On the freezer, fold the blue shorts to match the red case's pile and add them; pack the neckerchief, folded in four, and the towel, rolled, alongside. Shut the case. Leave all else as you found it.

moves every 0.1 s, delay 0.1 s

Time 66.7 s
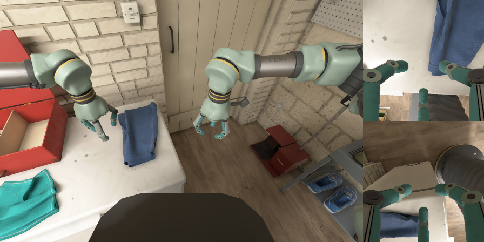C547 R523606337500600500466500406044t500470646i526515647m474515647e590537317 L430608337499600503559499580057t500537647i532482647m469482647e376533293 E500548

L539524485503503501500t500501500i501499500
L536526487503503501500e522512524
L532527488503503501500m499500500
L528528490503503501500
L524530492503502501500
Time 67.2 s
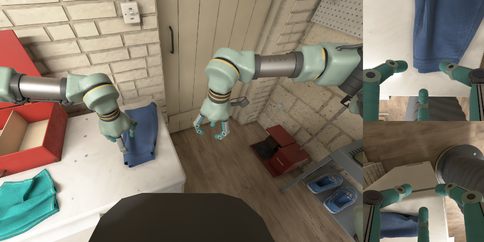C547 R523606337500600500466500406044t500470646i526515647m474515647e590537317 L445619332497600507563497578059t500537647i532481647m468481647e384538303 E500548

L520532494503502500500
L517534495
L514536496501501500500
L511536497
L507532498
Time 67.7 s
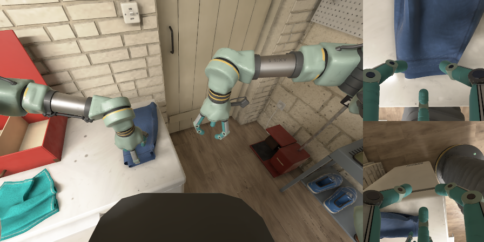C547 R523606337500600500466500406044t500470646i526515647m474515647e590537317 L453633331496599510565495576059t500537647i533481647m467481647e391547309 E500548

L505526499
L502519499
L501514499
L500510499
L500507499
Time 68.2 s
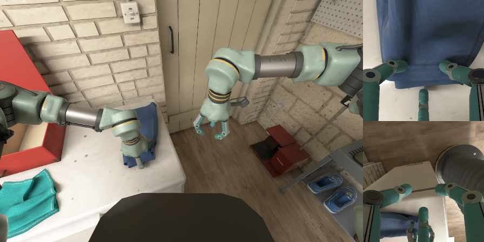C547 R523606337500600500466500406044t500470646i526515647m474515647e590537317 L454643331496599510565495576059t500537647i533481647m467481647e394555311 E500548

hold
hold
L500501499
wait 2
L500501499m499499501
L500502499i499501500m500500501
Lt500494499i493505498m506503499
Lt500489497i486508496m512507497
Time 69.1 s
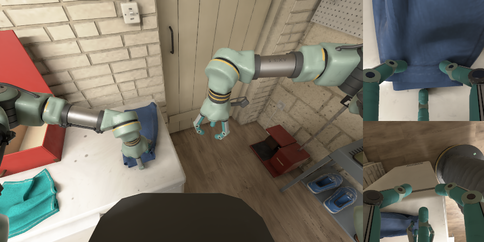C547 R523606337500600500466500406044t500470646i526515647m474515647e590537317 L454645331497599509565495576059t500537647i533481647m468481646e394556311 E500548

Lt500486496i483510494m516510495
Lt500491498i488506497m511507497
Lt500496500i495502500m504502500
Lt500499501i501499502m499499502
Lt500500501m498498502
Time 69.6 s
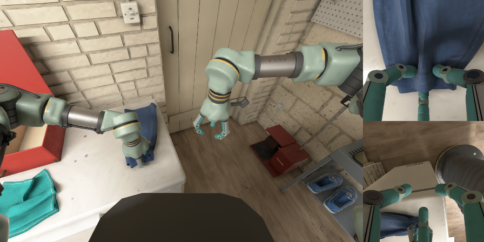C547 R523606337500600500466500406044t500470646i526515647m474515647e590537317 L454645331497599510565495576030t500525644i519490643m481489643e394556311 E500548

Lt500500501m498499501
Lt500502501i504498502m497498501
Lt500505501i507496502m494497501
Lt500507502i509494503m493496502
Lt500507501i509494502m494497501
Lt500506501i508495502m494497501
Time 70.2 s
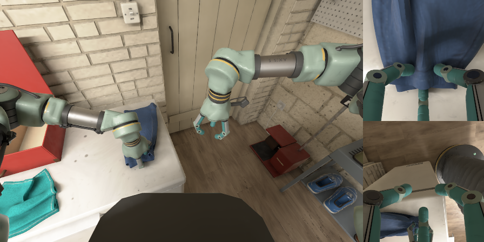C547 R523606337500600500466500406044t500470646i526515647m474515647e590537317 L454645331496599510565495576040t500529646i523487645m476486645e394556311 E500548

Lt500505501
Lt500504501i505496502m495497502
Lt500502501i502498501m497498502
Lt500494498i493504498m506504499
Lt500486496i484509494m514509495
Lt500482494i479512491m520512491
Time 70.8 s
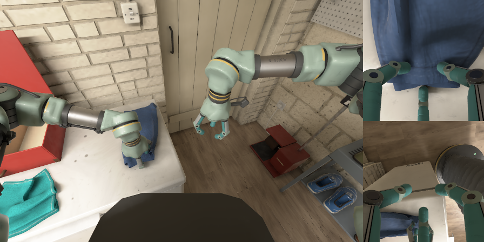C547 R523606337500600500466500406044t500470646i526515647m474515647e590537317 L454645331496599510565495576044t500532646i526485646m475486646e394556311 E500548

Lt500487496i485509494m514508494
Lt500495499i494503499m505503499
L500499499t500500502i502499503m498498503
Lt500502503i503498504m496497504
Lt500503502i505497503m495497503
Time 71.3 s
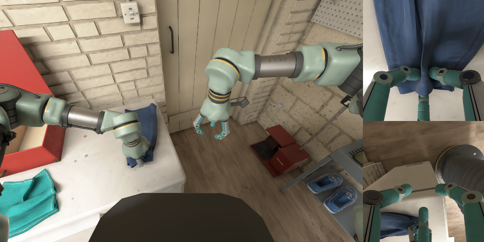C547 R523606337500600500466500406044t500470646i526515647m474515647e590537317 L454645331496599510565495576015t500518643i512494642m488493642e394556311 E500548

Lt500506503i507496504m493496504
Lt500506503i509494504m492495504
Lt500503503i506496504m497498503
Lt500498500i497501500m505503498
Lt500491496i488507495m514509493
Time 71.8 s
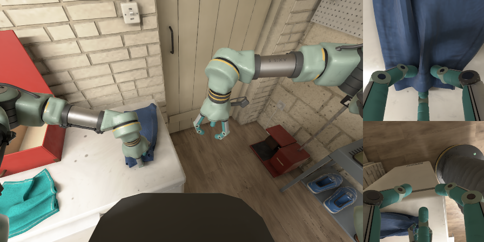C547 R523606337500600500466500406044t500470646i526515647m474515647e590537317 L454645331497599510565495576027t500521646i517490645m480488647e394556311 E500548

Lt500488495i485509493m517510491
Li486508493m514508493
L500500499t500490496i488506493m512507493
Lt500490495i486507491m514507492
Lt500488494i483508489m517509489
L500500500t500485492i480510486m520510487
Lt500484491i478511484m522511485
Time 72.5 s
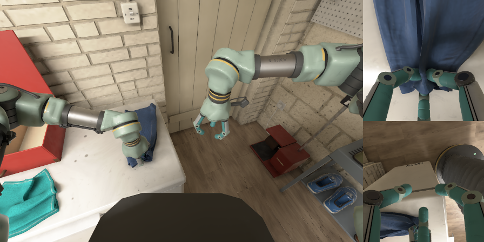C547 R523606337500600500466500406044t500470646i526515647m474515647e590537317 L454645331496599510565495576005t500512642i509496642m491496642e394556311 E500548

Lt500483490i477511483m523512484
Li477512483
Lm523512483
Lt500483490
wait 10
L500500500
L499497500
L499493501
L499487502
L499482503
L499477504i477512482
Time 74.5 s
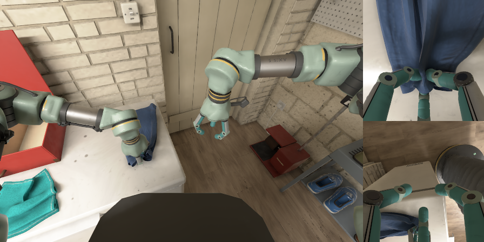C547 R523606337500600500466500406044t500470646i526515647m474515647e590537317 L454643331496599510565495576004t500511643i508497642m492496642e394555311 E500548

L498475505
Re498501501 L498476505e499482499
L498479506
L498486504
L499492502
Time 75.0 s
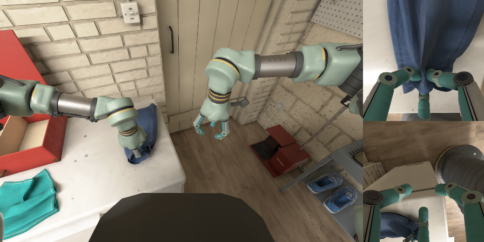C547 R523606337500600500466500406044t500470646i526515647m474515647e590537317 L453634334497599510565495576004t500511643i508497642m492496642e393548310 E500548

hold
hold
hold
L501501496
L502504493
L504508488
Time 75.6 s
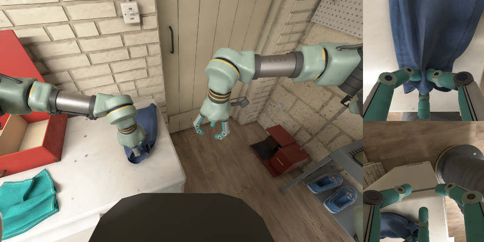C547 R523606337500600500466500406044t500470646i526515647m474515647e590537317 L453633334496599510565495576004t500511643i508497642m492496642e393547310 E500548

L505510485
L506512482
L506512480
L506510478
L506509477
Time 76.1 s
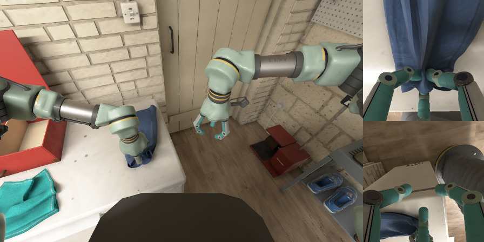C547 R523606337500600500466500406044t500470646i526515647m474515647e590537317 L455638328496599510565495576004t500511643i508497642m492496642e393551311 E500548

L507507476
L507506475
L507505474
L506505474
L506506476
